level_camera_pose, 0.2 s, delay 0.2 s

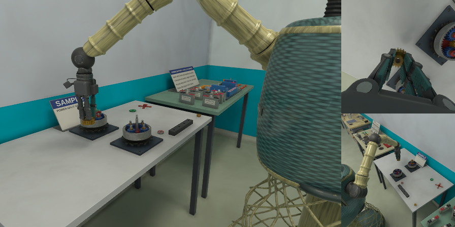R -343 315 871, -2 100 1, 20 0 98, 22. Base. Camera 483, 1 33 94, 100 -3 0
R414579468498600501520500598022 B500500500

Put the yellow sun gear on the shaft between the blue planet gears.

R437571476499600501536500593000
